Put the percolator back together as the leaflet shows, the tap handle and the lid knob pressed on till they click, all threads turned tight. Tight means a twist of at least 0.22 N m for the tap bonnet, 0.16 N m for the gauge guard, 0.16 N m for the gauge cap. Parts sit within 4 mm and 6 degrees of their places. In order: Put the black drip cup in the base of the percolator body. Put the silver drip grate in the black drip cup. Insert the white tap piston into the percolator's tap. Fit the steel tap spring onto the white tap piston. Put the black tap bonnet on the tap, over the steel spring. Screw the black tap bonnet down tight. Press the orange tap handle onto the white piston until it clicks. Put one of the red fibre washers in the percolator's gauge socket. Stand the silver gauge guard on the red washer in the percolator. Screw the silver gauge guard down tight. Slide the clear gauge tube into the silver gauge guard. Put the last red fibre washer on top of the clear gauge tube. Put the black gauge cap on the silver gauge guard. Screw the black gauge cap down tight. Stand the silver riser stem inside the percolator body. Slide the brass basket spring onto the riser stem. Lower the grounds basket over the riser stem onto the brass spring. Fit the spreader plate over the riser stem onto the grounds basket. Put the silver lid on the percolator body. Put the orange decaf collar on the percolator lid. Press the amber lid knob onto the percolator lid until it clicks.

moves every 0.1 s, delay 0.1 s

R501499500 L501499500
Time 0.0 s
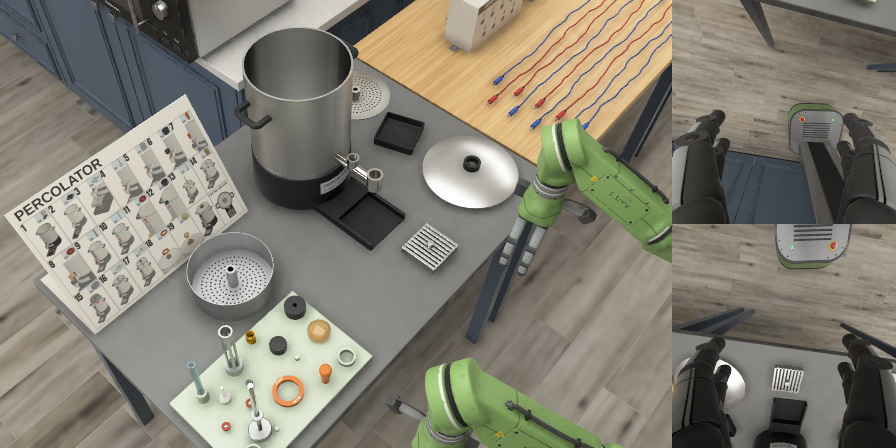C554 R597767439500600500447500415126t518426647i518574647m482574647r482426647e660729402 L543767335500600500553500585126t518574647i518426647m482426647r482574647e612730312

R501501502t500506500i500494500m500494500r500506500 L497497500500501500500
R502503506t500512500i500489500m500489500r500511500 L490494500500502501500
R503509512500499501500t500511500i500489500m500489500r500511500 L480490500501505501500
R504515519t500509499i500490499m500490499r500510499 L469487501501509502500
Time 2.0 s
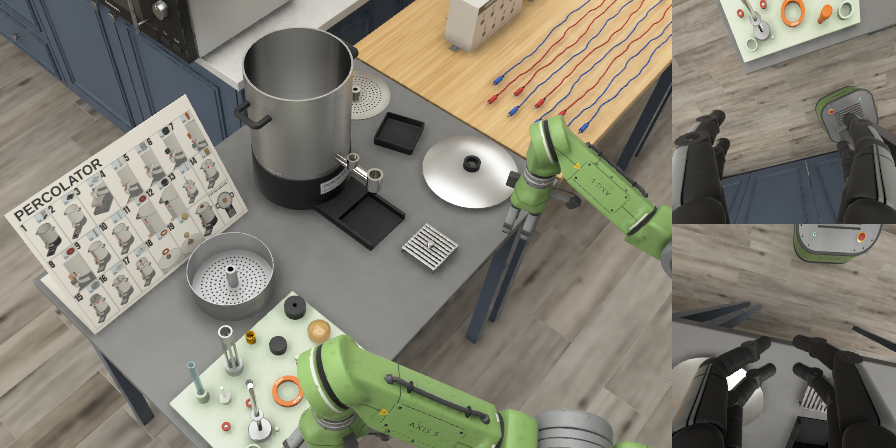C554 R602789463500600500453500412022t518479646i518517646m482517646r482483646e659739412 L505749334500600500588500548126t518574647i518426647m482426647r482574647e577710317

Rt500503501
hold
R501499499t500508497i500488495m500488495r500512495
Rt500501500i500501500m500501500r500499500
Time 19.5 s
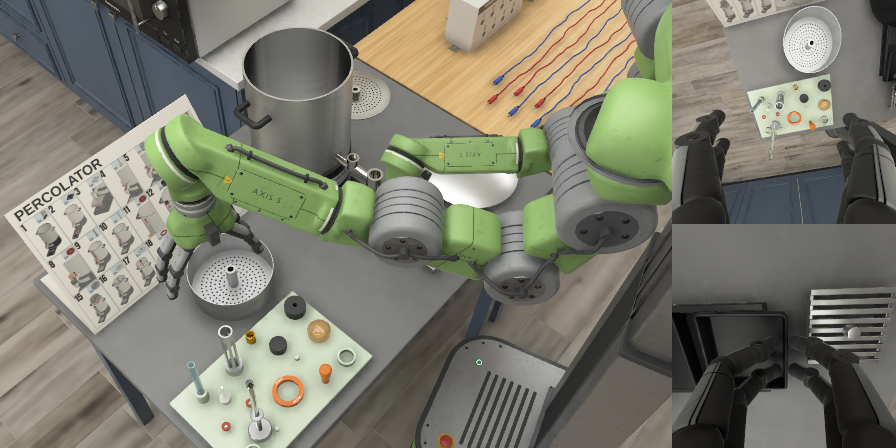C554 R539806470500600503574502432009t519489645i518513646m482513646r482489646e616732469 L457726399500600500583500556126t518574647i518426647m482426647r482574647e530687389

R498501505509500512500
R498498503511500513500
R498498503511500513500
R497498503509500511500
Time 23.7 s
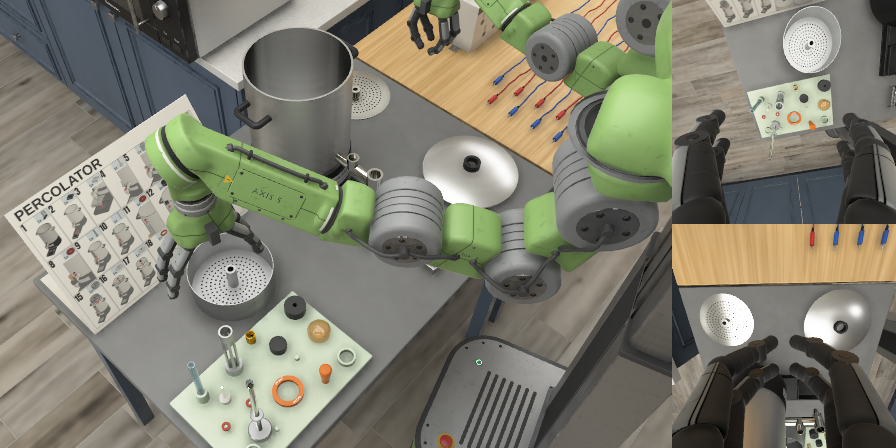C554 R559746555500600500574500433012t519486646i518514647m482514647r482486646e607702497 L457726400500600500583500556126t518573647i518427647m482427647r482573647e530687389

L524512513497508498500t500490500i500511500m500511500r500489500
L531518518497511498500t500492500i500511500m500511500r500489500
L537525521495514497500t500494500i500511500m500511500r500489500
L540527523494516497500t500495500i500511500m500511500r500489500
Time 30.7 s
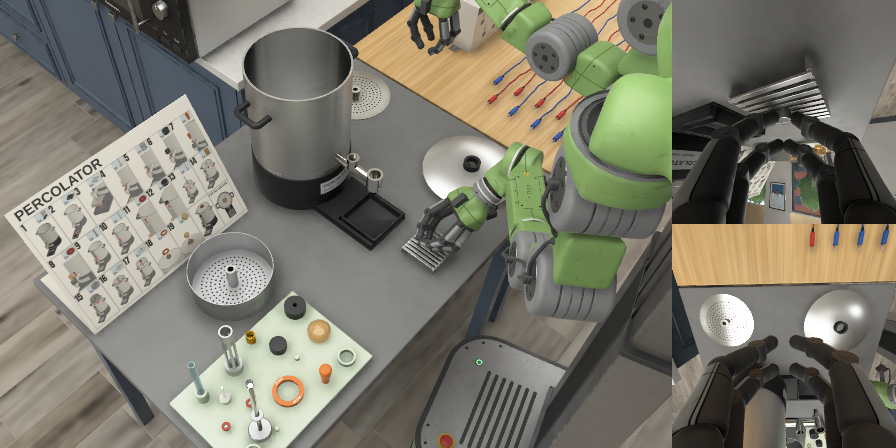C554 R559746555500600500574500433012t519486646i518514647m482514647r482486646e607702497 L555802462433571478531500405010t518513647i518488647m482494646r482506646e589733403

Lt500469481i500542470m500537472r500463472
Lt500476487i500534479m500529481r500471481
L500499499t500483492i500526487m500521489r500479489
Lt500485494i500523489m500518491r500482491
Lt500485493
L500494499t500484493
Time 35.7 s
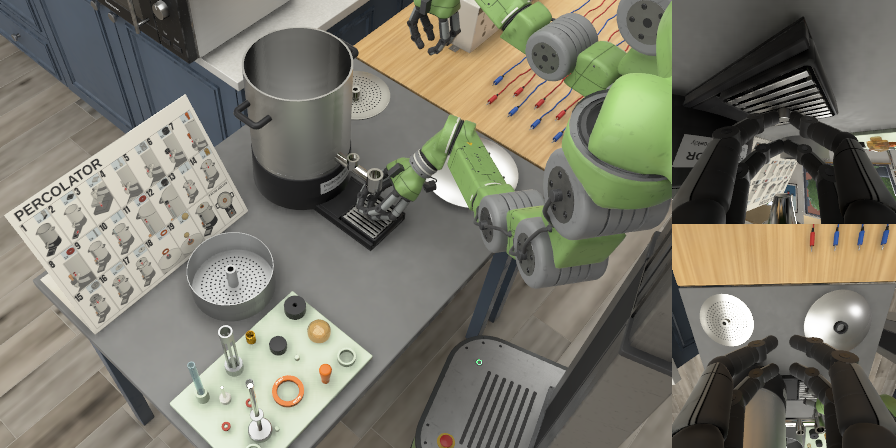C554 R559746555500600500574500433012t519486646i518514647m482514647r482486646e607702497 L524800481432571482525500403008t519512646i518488647m482495645r482505645e579729421

Lt500501499i500498499m500499499r500501499
Lt500501499i500498499m500499499r500501499
Lt500505499i500495499m500494500r500506500
Lt500505500m500491501r500509501
Lt500503501i500497500m500491501r500509501
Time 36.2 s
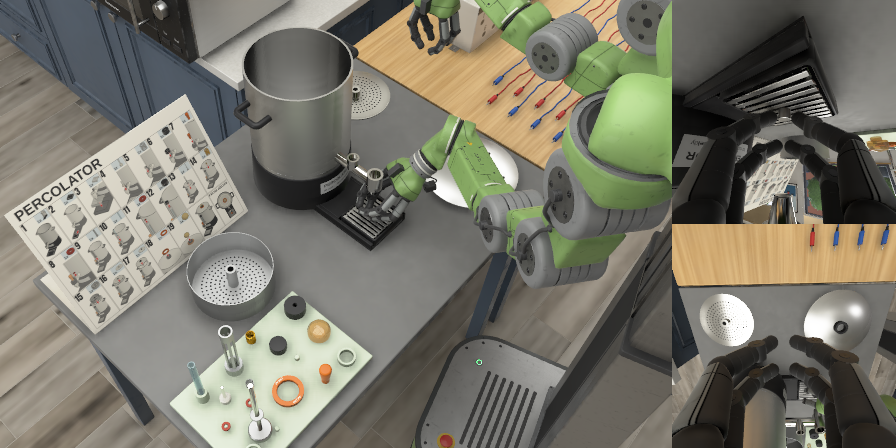C554 R559746555500600500574500433012t519486646i518514647m482514647r482486646e607702497 L524800481432571482525500403018t519517646i518483646m482490645r482510645e579729421

Lt500500501m500494501r500506501
hold
hold
L501492499
L502485499
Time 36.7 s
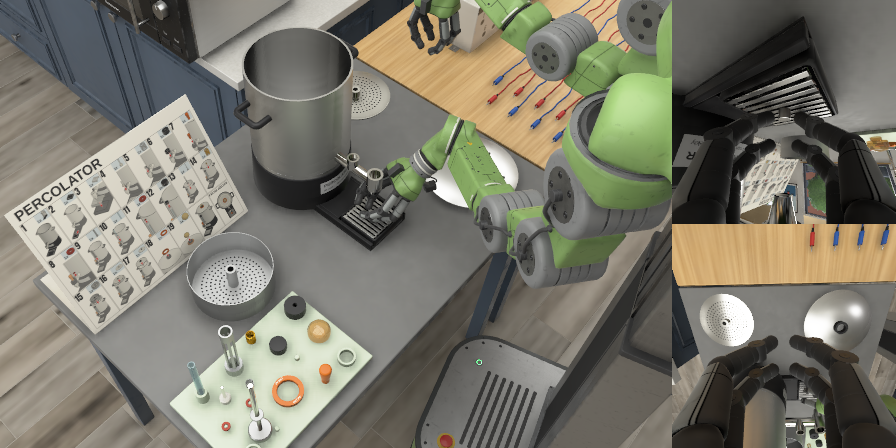C554 R559746555500600500574500433012t519486646i518514647m482514647r482486646e607702497 L524800481432571482525500403021t519518647i518482646m482483646r482517646e579729421

L507485500
L514491500499500501500
L525497500
L533501498500498501500
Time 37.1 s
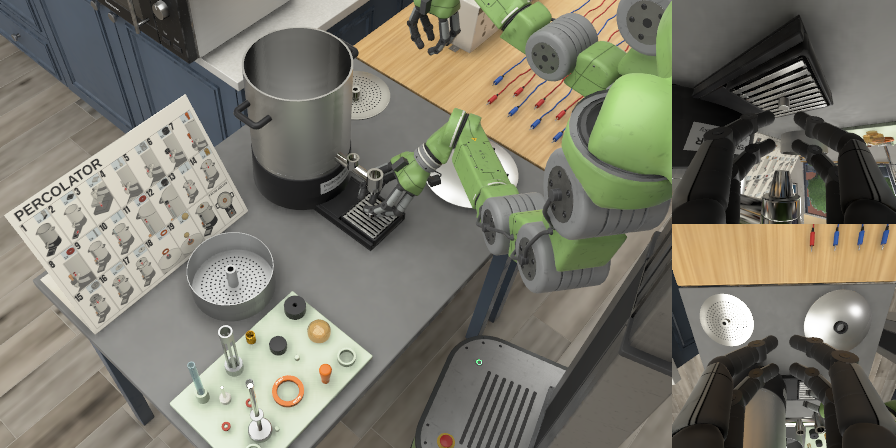C554 R559746555500600500574500433012t519486646i518514647m482514647r482486646e607702497 L527795482431571482525500403021t519518647i518482646m482483646r482517646e580729419

L533502492500494499500
L527501485501491498500
L515499476501487496500
L504498467502484495500
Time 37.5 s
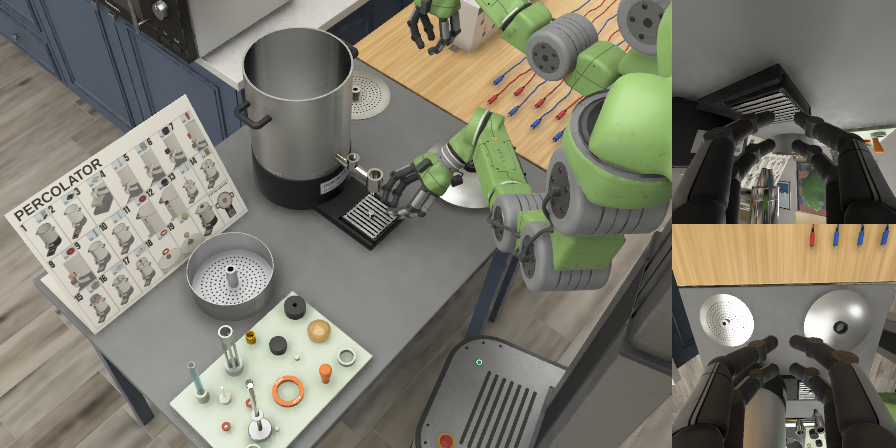C554 R559746555500600500574500433012t519486646i518514647m482514647r482486646e607702497 L539795479433571478532501405021t519518647i518482647m482483646r482517646e584729419

L493495460502481494500
L485494456503480494500
L480493455503480494500
L477493455503481495500
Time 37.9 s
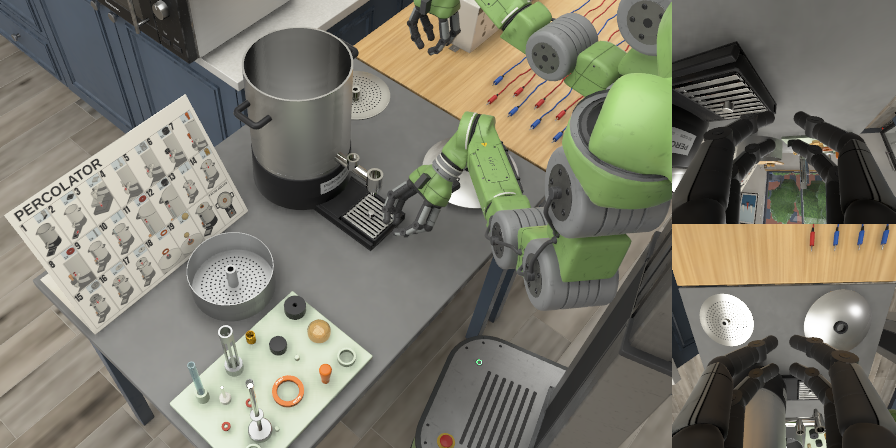C554 R559746555500600500574500433012t519486646i518514647m482514647r482486646e607702497 L538794464445577466553501415021t519518647i518482647m482482646r482518646e582729411

L475492455504481495500
L474493455504481495500
L473493456504480496500e494501481
L473494458505481496500e494501484
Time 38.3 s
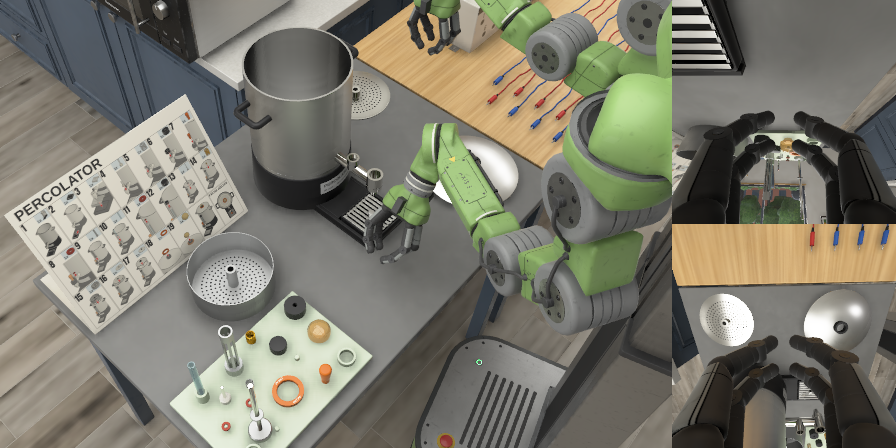C554 R559746555500600500574500433012t519486646i518514647m482514647r482486646e607702497 L529792446462583459574500432021t519518647i518482647m482482646r482518646e579729400

L474494459506481496500e495501485
L475494460506481497500
L476495462505482498500
L476495464506482498500
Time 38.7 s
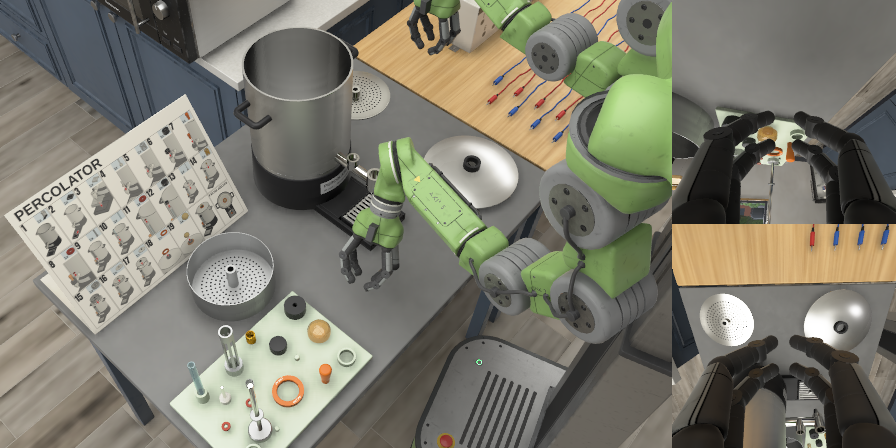C554 R559746555500600500574500433012t519486646i518514647m482514647r482486646e607702498 L519789429479588458589500455021t519518647i518482647m482482646r482518646e577729393

L478497466507482498500
L478497467507482498500
L478497468507482499500
L478497469507481500500
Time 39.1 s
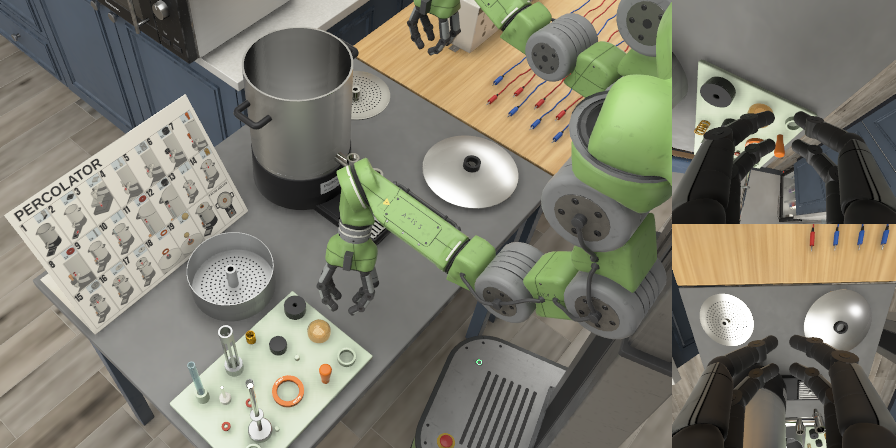C554 R559746555500600500574500433012t519486646i518514647m482514647r482486646e607702497 L510788416492593463598500479021t519518647i518482647m482482646r482518646e575728390

L478498470507482500500
L477498470507482500500
L476498471507482501500
L475498472508482502500
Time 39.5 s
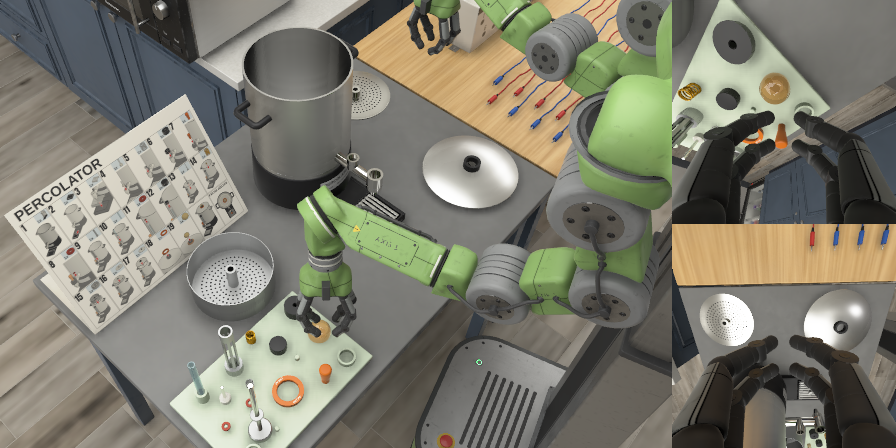C554 R559746555500600500574500433012t519486646i518514647m482514647r482486646e607702497 L501788403502596472600499505021t519518647i518482647m482482646r482518646e570727389

L472498471508482502500
L470498471508482503500
L465498471507482503500
L462499470507482504500
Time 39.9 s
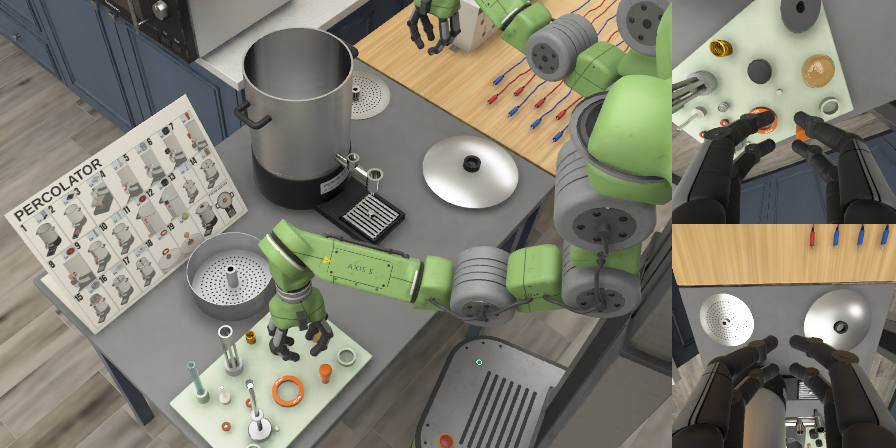C554 R559746555500600500574500433012t519486646i518514647m482514647r482486646e607702497 L489787392506599484595499531021t519518647i518482647m482482646r482518646e561725387

L456499470507483505500
L454500470507484505500
L455500473505487504500
L461501478504490504500
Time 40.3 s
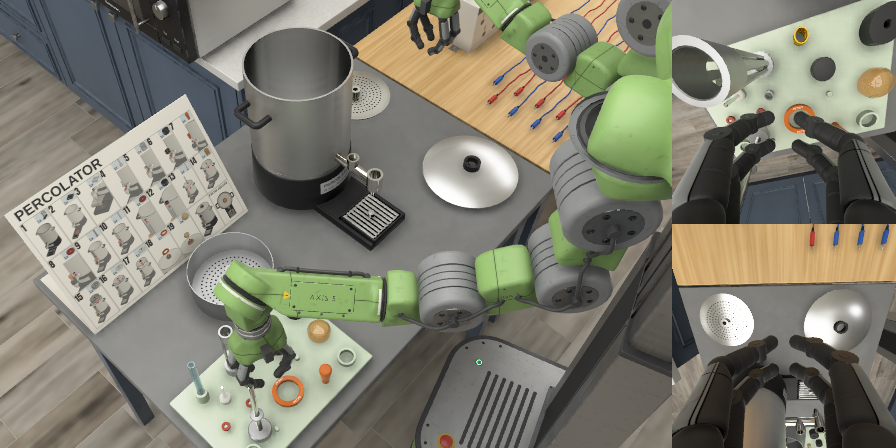C554 R559746555500600500574500433012t519486646i518514647m482514647r482486646e607702497 L472787380504600496585499553021t519518647i518482647m482482646r482518646e546721382

L471503485502494503500
L481504490
L491503496
Le499504500
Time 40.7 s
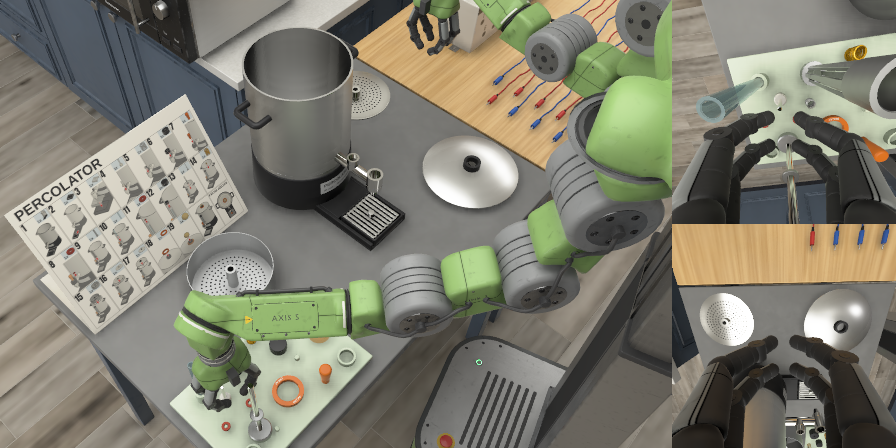C554 R559746555500600500574500433012t519486646i518514647m482514647r482486646e607702497 L458789373502600500579499562021t519518647i518482647m482482646r482518646e534717378

hold
L502499501500500501500
L501499500
hold
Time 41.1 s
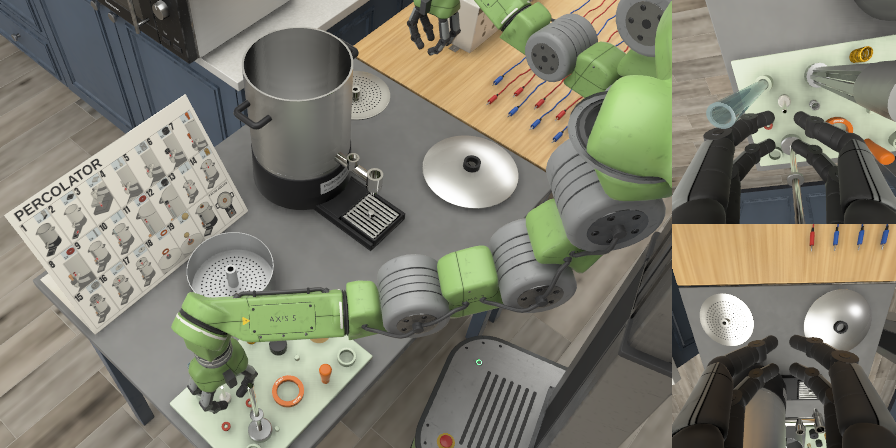C554 R559746555500600500574500433012t519486646i518514647m482514647r482486646e607702497 L458789373501600500579500561021t519518647i518482647m482482646r482518646e534717378

hold
hold
L502499501
hold
hold
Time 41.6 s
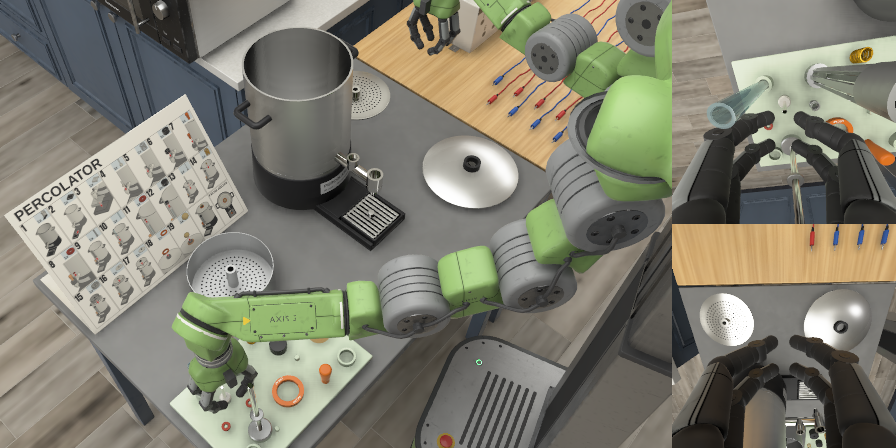C554 R559746555500600500574500433012t519486646i518514647m482514647r482486646e607702497 L458789373500600500579500561021t519518647i518482647m482482646r482518646e534717378

hold
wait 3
L501506500
L500513500
L501516500
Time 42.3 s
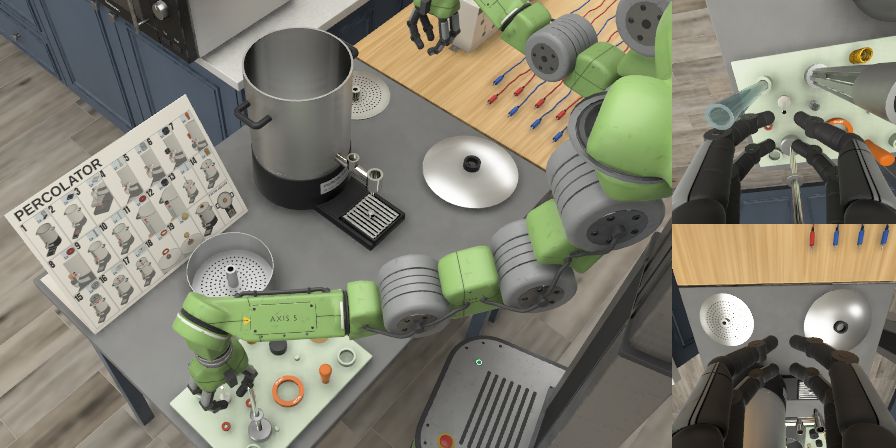C554 R559746555500600500574500433012t519486646i518514647m482514647r482486646e607702497 L458790373500600500579500562021t519518647i518482647m482482646r482518646e534718378

L501513500
L502508500
hold
hold
